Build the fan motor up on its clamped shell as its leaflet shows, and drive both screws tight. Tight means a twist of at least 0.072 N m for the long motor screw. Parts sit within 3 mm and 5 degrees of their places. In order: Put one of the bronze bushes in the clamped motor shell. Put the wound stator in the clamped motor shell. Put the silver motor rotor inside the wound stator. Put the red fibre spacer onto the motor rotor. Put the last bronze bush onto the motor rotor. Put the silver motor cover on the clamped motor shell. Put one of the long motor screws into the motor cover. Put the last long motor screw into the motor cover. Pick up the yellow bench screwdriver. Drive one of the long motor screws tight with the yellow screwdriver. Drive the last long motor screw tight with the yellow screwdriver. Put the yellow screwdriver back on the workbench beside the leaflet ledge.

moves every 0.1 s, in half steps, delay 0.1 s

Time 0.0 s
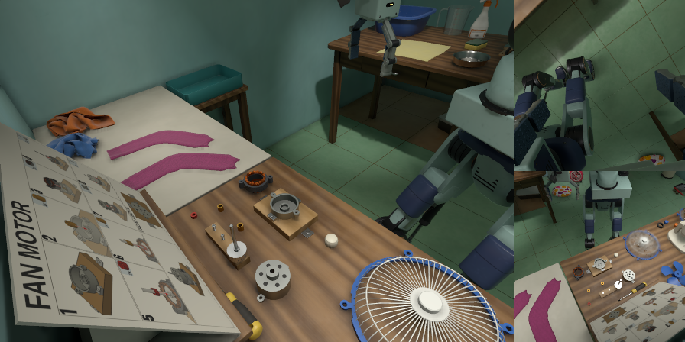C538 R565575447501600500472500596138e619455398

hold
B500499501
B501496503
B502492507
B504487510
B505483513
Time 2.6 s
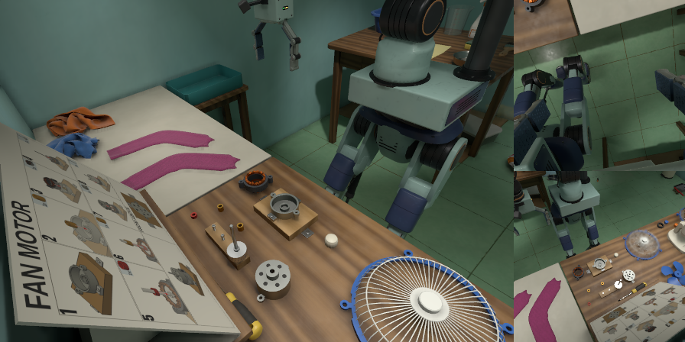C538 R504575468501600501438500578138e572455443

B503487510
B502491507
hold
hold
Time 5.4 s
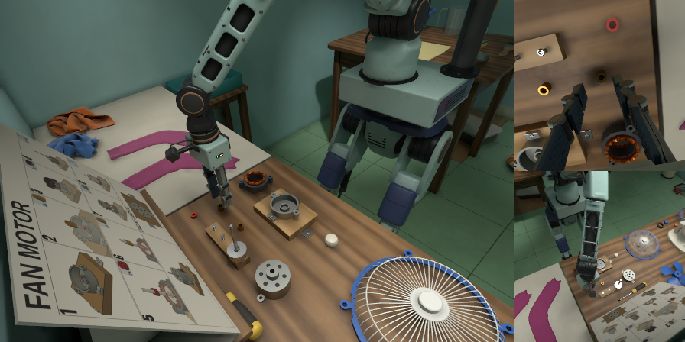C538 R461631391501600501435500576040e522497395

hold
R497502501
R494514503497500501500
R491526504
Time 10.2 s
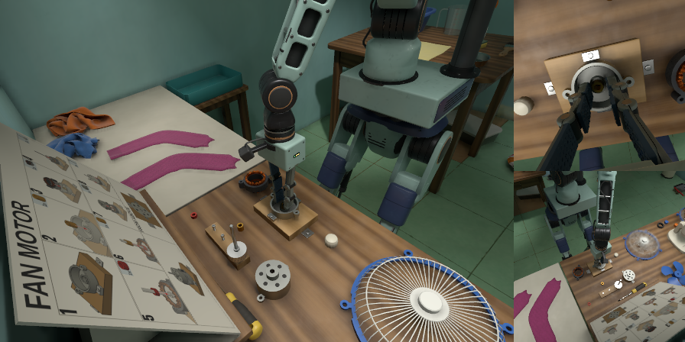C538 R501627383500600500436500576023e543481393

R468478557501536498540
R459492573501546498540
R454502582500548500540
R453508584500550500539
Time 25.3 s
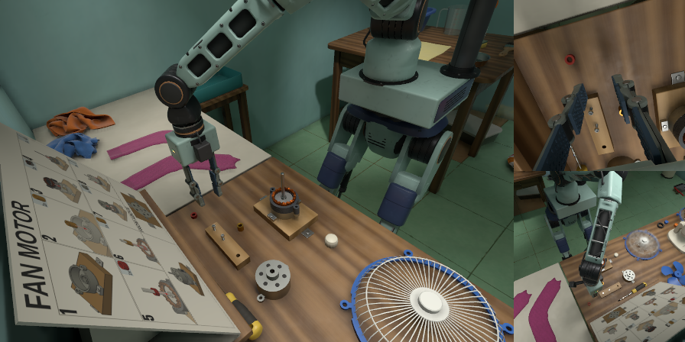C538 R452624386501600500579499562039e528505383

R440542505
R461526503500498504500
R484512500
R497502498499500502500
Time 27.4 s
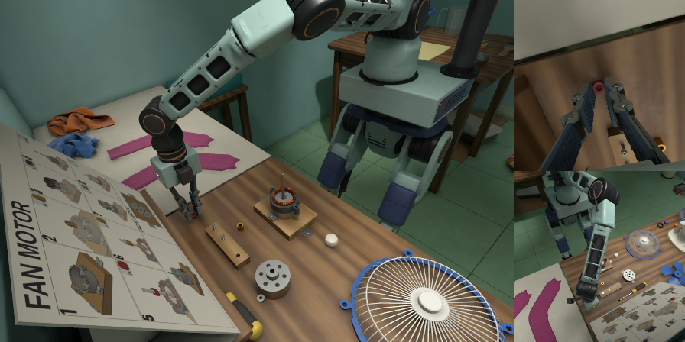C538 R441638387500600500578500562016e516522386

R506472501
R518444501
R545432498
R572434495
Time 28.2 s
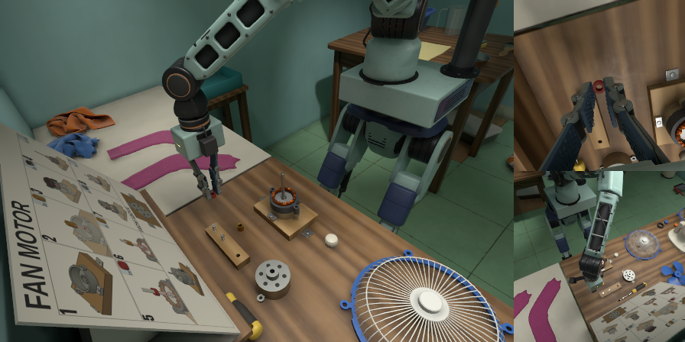C538 R460618386499600499578501562016e534499383

R598442493e587432508
R597444495e585438516
R597448495e586442523
R594452496e584446527
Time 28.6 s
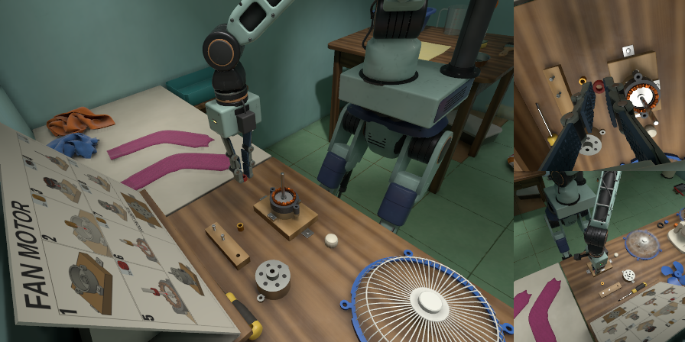C538 R481605385499600499578501562016e553483385

R581466495
R562484496
R533496498
R510498499
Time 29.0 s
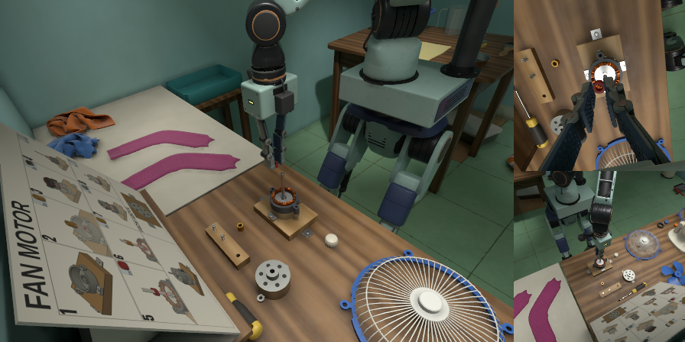C538 R499598385499600500578501563016e568474392

hold
hold
R504508493
R508514486
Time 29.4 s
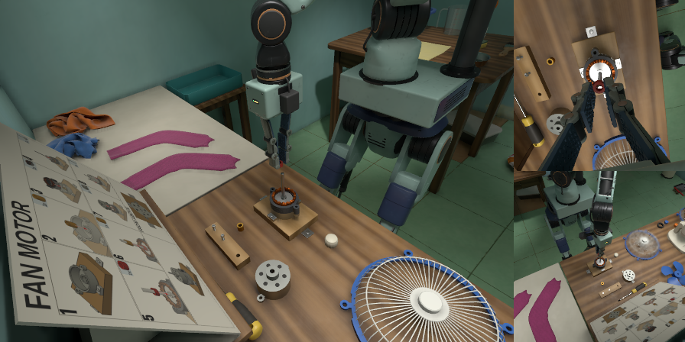C538 R500598384500600500578500562016e569473392

R505518487
R502518492
R501516498
R502518501
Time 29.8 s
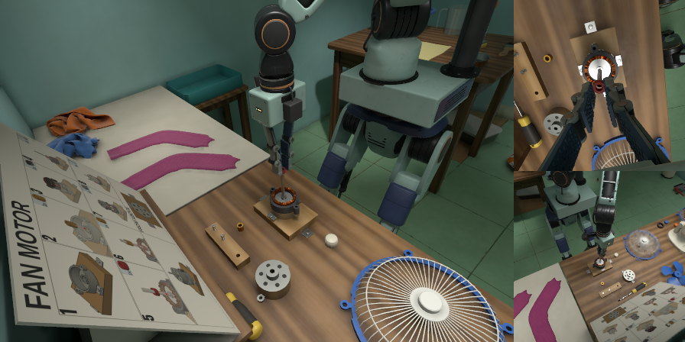C538 R501601382500600500578500562016e569475390

R500530500
R500544500
R500550500
R500550500
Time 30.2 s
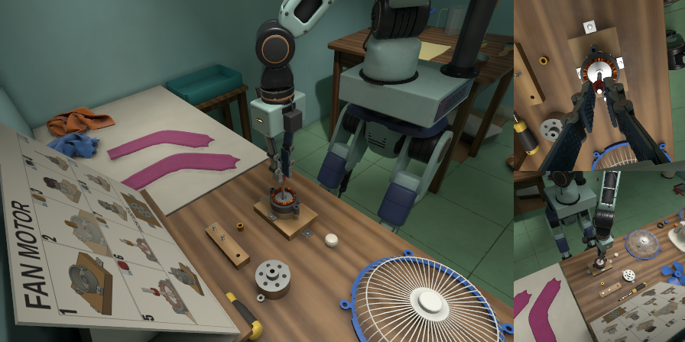C538 R502608382500600500578500562016e566478387

R500544500
R500536500
R500526500
R500520500e492514491
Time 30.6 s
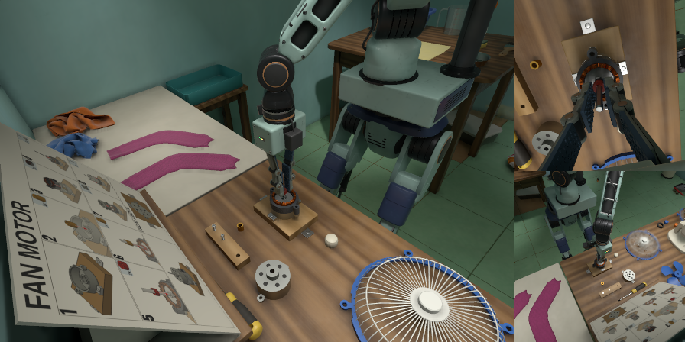C538 R501618382500600500578500562016e561483383

R500512500e497510494
Re499504497
hold
hold
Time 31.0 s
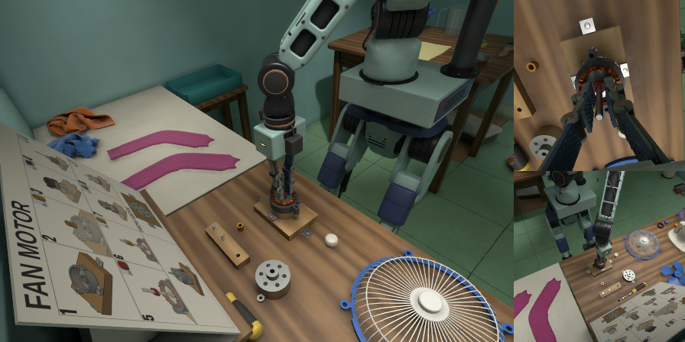C538 R502620382500600500578500562016e560484382

R500502500500500500514
R500500500500500500507
hold
R498496499
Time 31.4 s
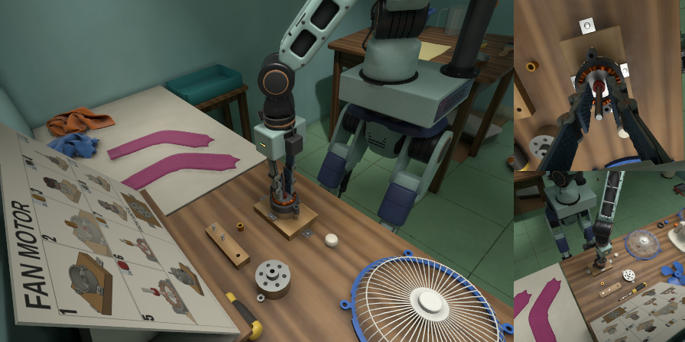C538 R502620382500600500578500563023e560484382

R498472499
R500444500
R503426502
R499422502500498500505
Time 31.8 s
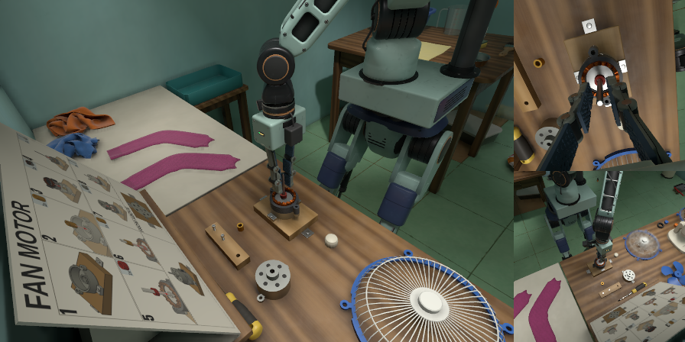C538 R501612382500600500578500562023e563481385

R488428498501490498500
R476444493501480498508
R461470487500462500500e482502504
R449496485500446500505
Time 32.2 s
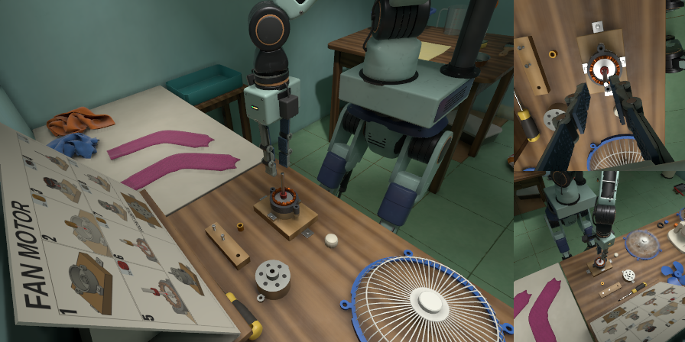C538 R498598381500600500571500571031e567474391

R445524483502442501500
R441544483500444500503
R443566484499444502500
R443584484499442502500
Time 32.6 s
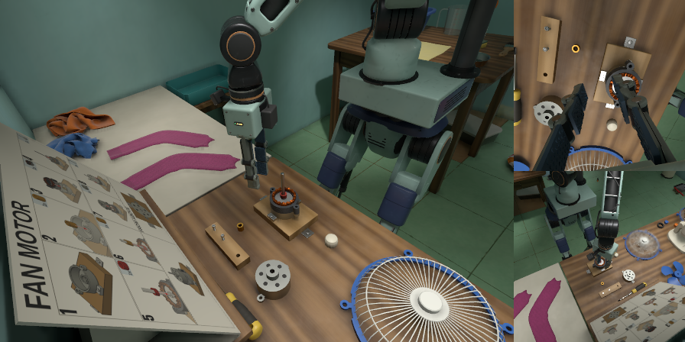C538 R486605377501600500534499594039e557479388

R450592483499448502500
R455594486499456502500
R466578490498468503500
R479558493496478502504
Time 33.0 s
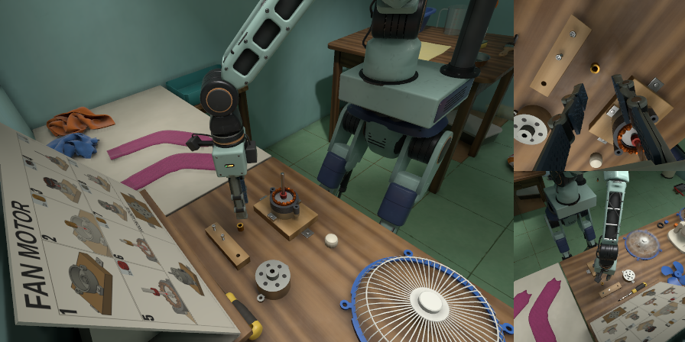C538 R476625374501600501498499600039e540493384

R490530497
R497508498499498502500
R500500500500500500497
R500500500500500500500
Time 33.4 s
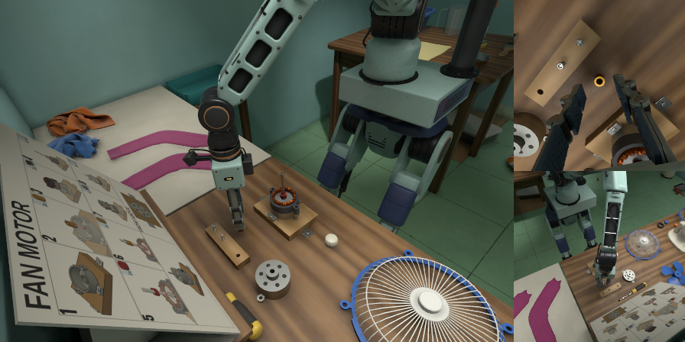C538 R473630373500600500491500600043e535498383

hold
hold
hold
R500514500e500512491
R500528500
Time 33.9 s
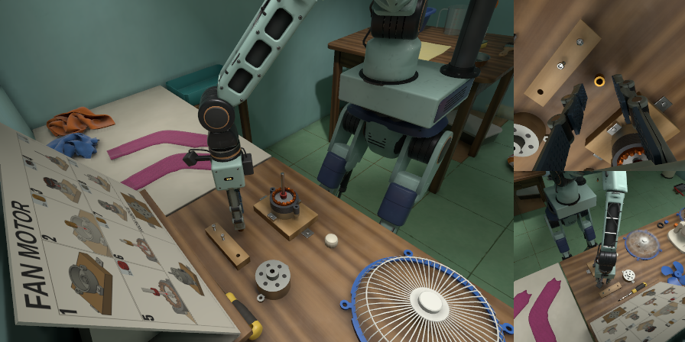C538 R473631373500600500491500600040e535498383

R500532500
R499526502
R499514502
hold
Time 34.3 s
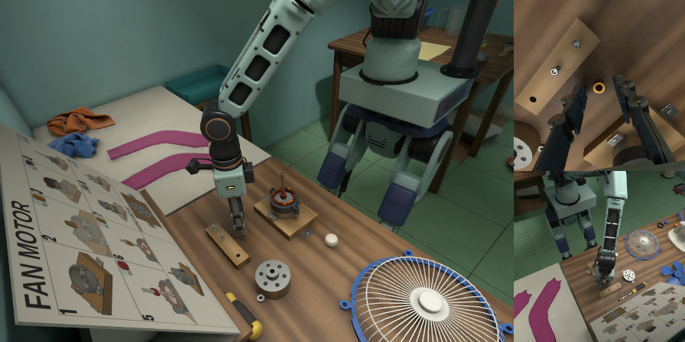C538 R473637373500600500491500600040e533502382

hold
R501500498500500500468
hold
R500500500
hold
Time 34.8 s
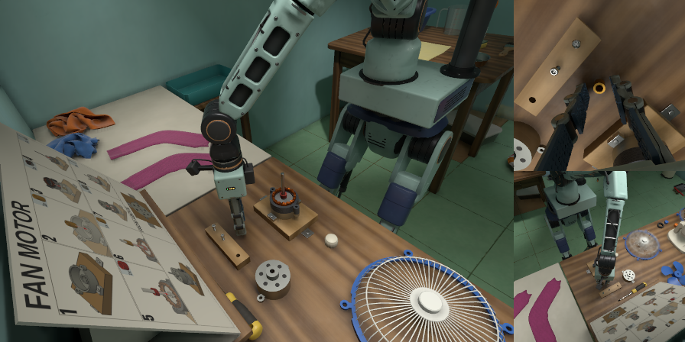C538 R473637373500600500491500600028e533502381

hold
hold
hold
hold
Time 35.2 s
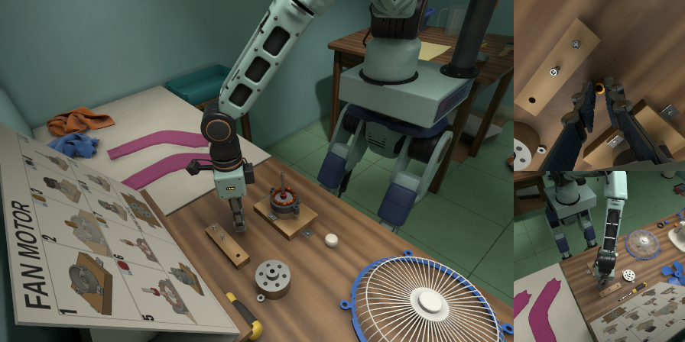C538 R473637373500600500491500600015e533502382

R504470500
R510440503
R526418510
R542410515
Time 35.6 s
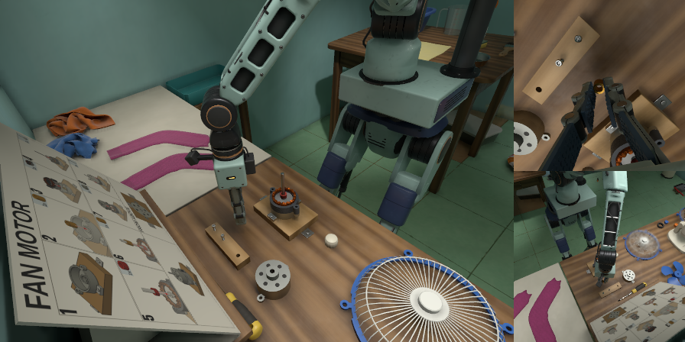C538 R475628374500600500491500600015e536497383

R555404517
R560406520
R562410521e575432538
R565418523
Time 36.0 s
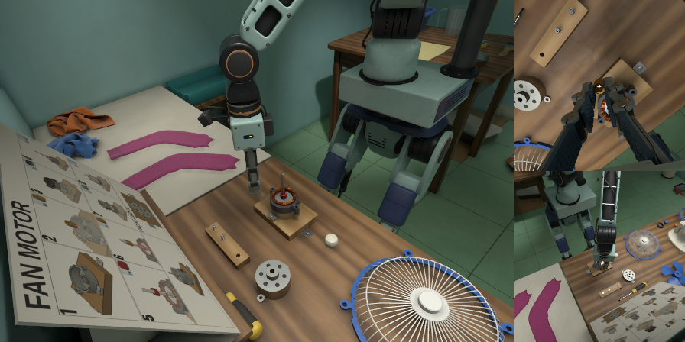C538 R487607378499600499491501600015e549480391

R563442519
R555470517
R531490511
hold
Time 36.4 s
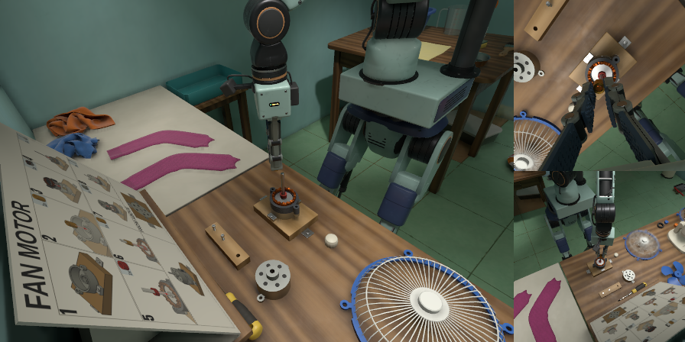C538 R499597382500600500491500600015e562469400

R500500500
hold
R503502499
R507508499
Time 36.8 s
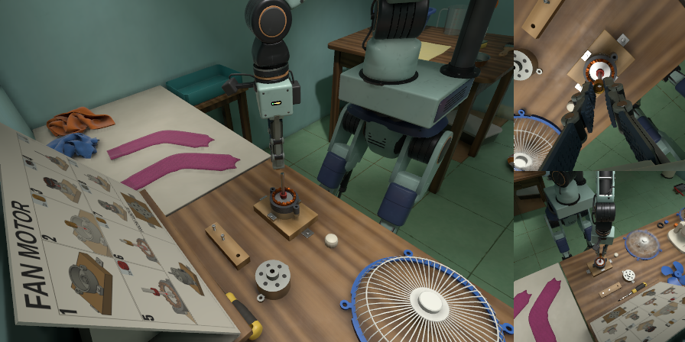C538 R499597382500600500491500600015e563468401

R514512499
R513514498
R507516499
R503518499
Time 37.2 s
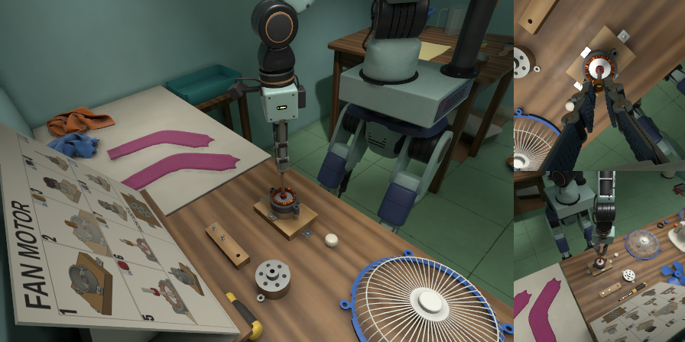C538 R502599382500600500491500600015e563469401

R500518500
R500524500
R500534500
R500544500
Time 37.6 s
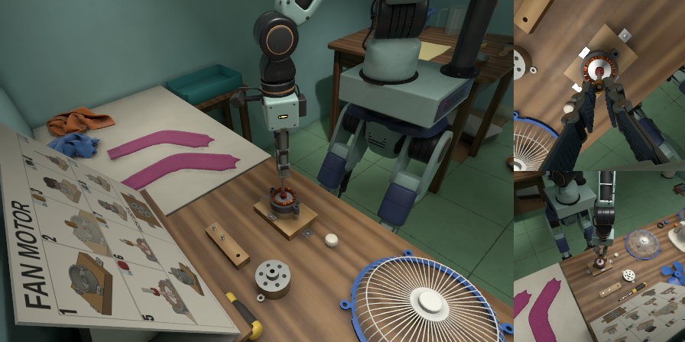C538 R502604382500600500491500600015e561470398

R502548501
R500542500
R499532502
R500522500
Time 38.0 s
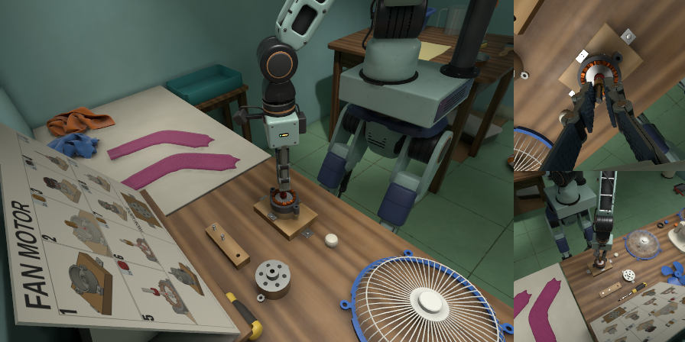C538 R502614382500600500491500600015e557475394

R500518500
R500510500
R500504500
hold
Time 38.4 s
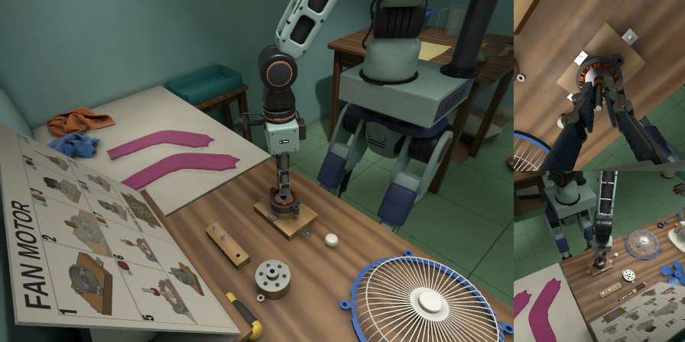C538 R502617382500600500491500600015e554477392

hold
R500500500500500500514
R500500500500500500508
hold
hold
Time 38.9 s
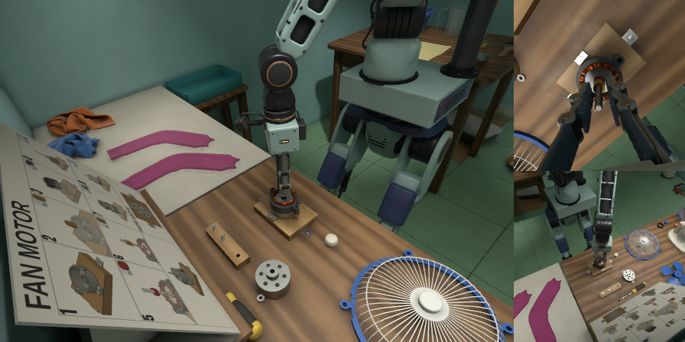C538 R502617382500600500491500600023e554477393

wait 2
R500484500
R500454500e529480514
R501430498e542470524
R500420496
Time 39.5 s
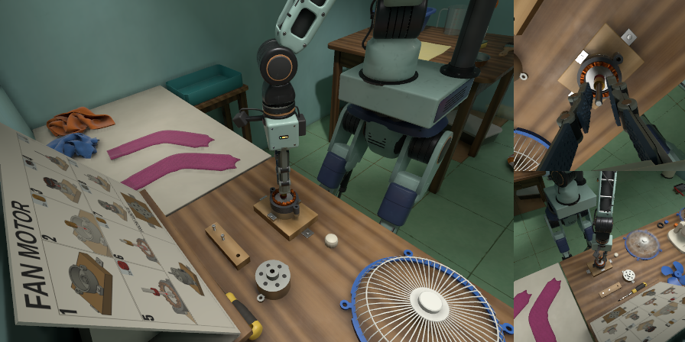C538 R502613382500600500491500600023e557474394

R493430471500500500527
R486458435501498498500
R479492408503498499540
R476522397502498501536
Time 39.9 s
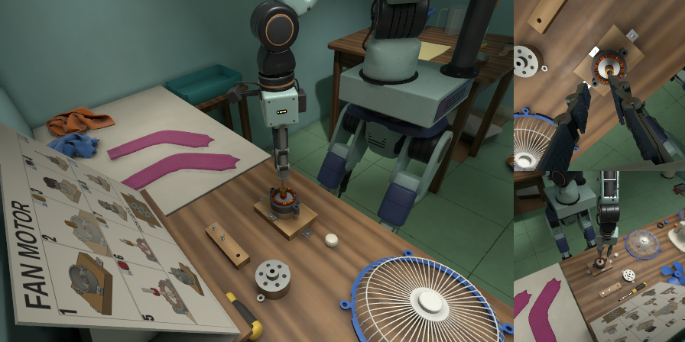C538 R501598375500600499490501600036e563471397

R477544398500496500533
R479562408
R479572412497498501514
R480574413e475578442
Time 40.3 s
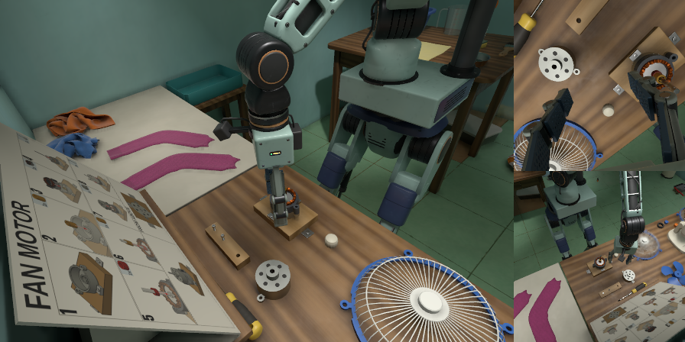C538 R496607354500600501489499599081e559483383

R482566423497498501509
R487554438
R491532463
R494514485
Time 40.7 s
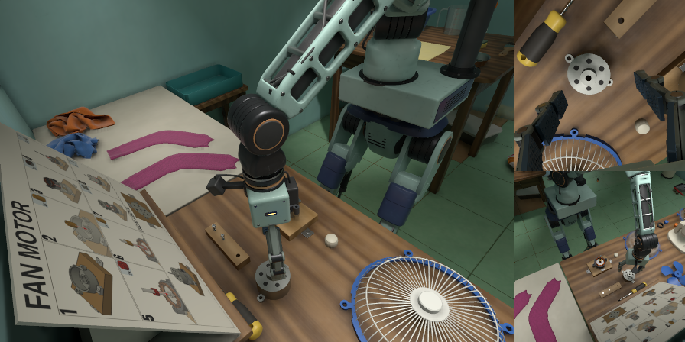C538 R493621337501600501487499599096e555499372

hold
R500500500
hold
R501510498
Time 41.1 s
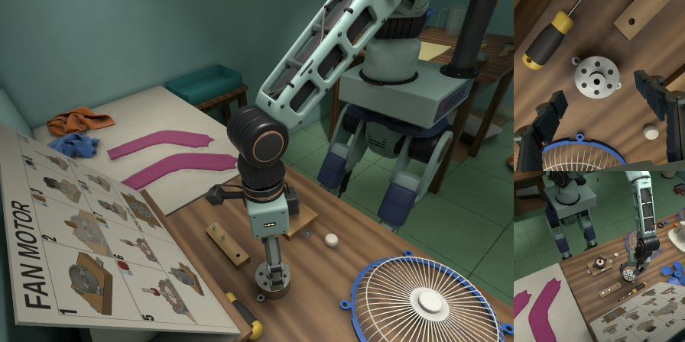C538 R492623336500600500487500599096e554501372

R498528495
R498540495
R498540496
R500536500
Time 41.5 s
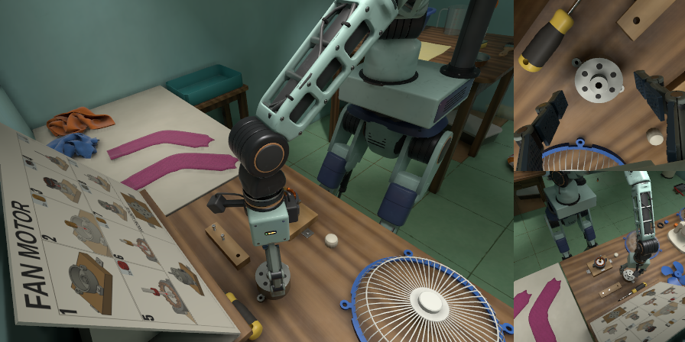C538 R492628335500600500487500599096e553504370

R500534500
R500526500
R499514502
R500502500
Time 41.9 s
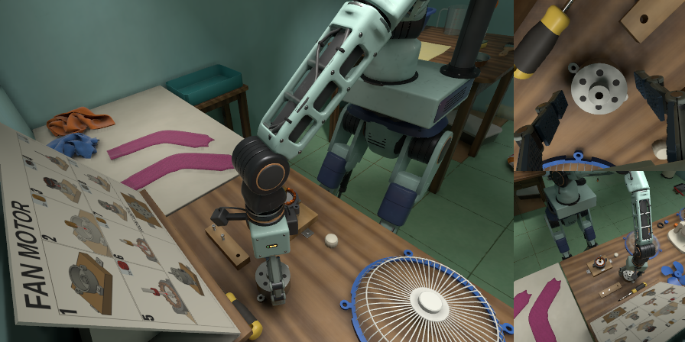C538 R492635335500600500487500599096e551509369

hold
R500500500500500500465
R500500500
hold
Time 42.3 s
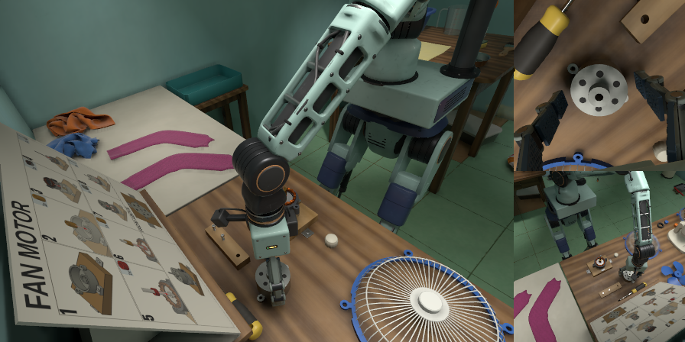C538 R492636335500600500487500599094e550509369

hold
hold
hold
hold
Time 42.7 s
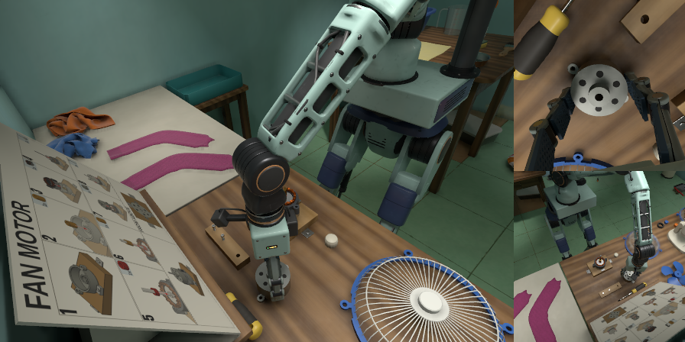C538 R492635335500600500487500599071e551509369

hold
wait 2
R502472505
R502444513500496500500
R508428527500474500500e517440526
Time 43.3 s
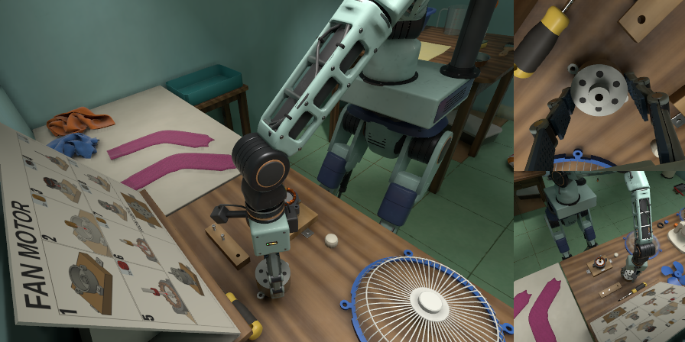C538 R492632335500600500487500599071e551507369

R510432543500452500500e514432536
R513436554500440500500
R516438562502438501500
R516438562502440501500
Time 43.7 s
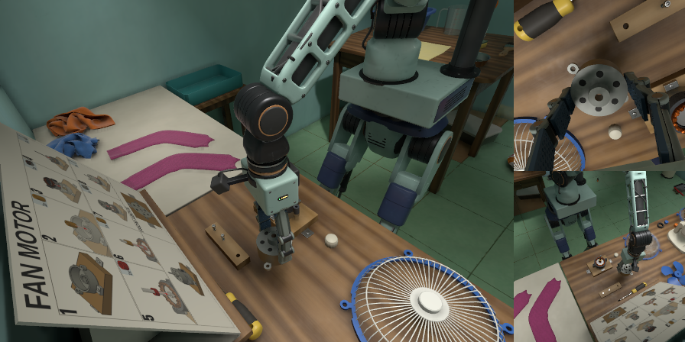C538 R494617345500600499452501588071e554492378

R516438562503438499500
R514440561503438499500
R515440563503438499500
R516450562503440499500
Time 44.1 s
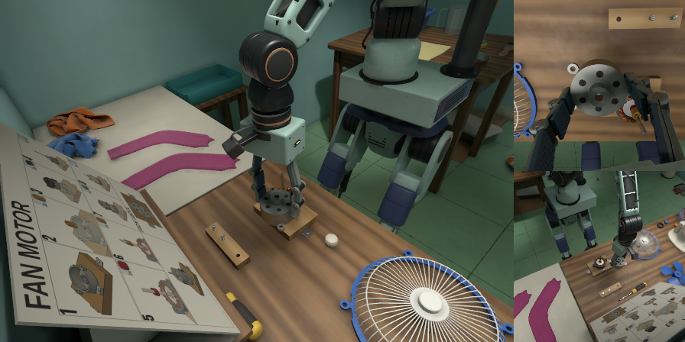C538 R498603359499600499417500556071e555477392

R515464559501442498500
R514478556501444498500
R512490548502452501500
R508496527502470501500
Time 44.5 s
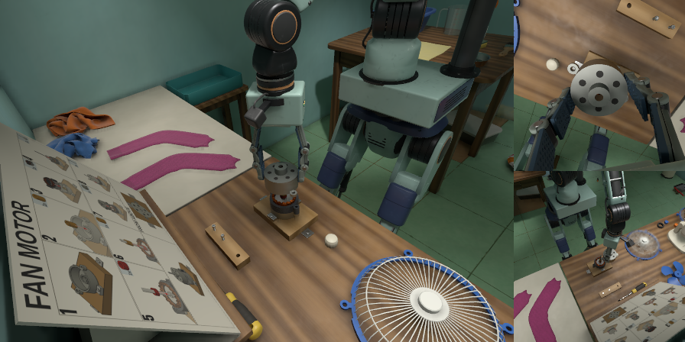C538 R501596372500600499401500516071e556468405

hold
hold
hold
R501508523
